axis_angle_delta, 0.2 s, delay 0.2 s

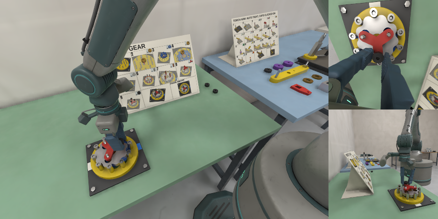R 513 300 78, 1 1 -100, 80 -60 0, 26. Camera 175 368 499, 57 -45 -69, -65 -76 -4

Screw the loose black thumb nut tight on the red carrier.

position: 0.0 -0.1 0.1; rotation: -0.05 0.08 -1.00 6.0; gripper: 1.8
